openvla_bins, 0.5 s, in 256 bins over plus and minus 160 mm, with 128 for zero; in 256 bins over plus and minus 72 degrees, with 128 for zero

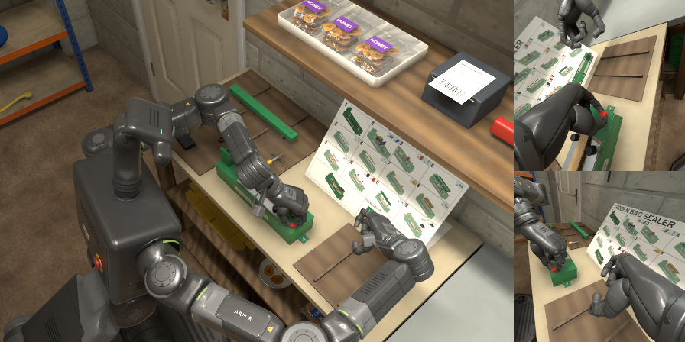R 245 163 1231, -47 36 81, 17 -86 48, 21, tips 16 22 106, 17 72 108, 6 43 74, -10 40 66, -22 39 59. L 96 142 1327, 0 64 77, -100 -6 5, 1, tips 15 -36 124, 16 -60 125, 6 -44 67, -10 -42 59, -22 -41 54. Base. Camera 2000, 0 -63 -77

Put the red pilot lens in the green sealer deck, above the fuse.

128 128 128 128 128 128 54 128 128 128 128 128 128 128 128 128 128 128 128 128 128 128 128 127 132 127 129 128 0 128 128 128 128 128 128 128 128 128 128 128 128 128 128 128 128 128 128
